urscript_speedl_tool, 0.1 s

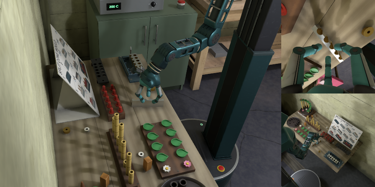R 85 864 1003, 1 100 0, 88 -1 47, 40, tips 0 -29 152, 25 14 152, -24 14 153. Base. Camera 1741, 4 64 77, 100 -6 0

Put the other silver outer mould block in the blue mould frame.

speedl(in_tool([0.000, -0.003, 0.053, 0.00, 0.00, 0.00]), a=5)
rq_move(186)
set_thumb([0.000, 0.000, 0.000])
set_index([0.000, 0.000, 0.000])
set_middle([0.000, 0.000, 0.000])
set_base([0.000, 0.000, 0.00])
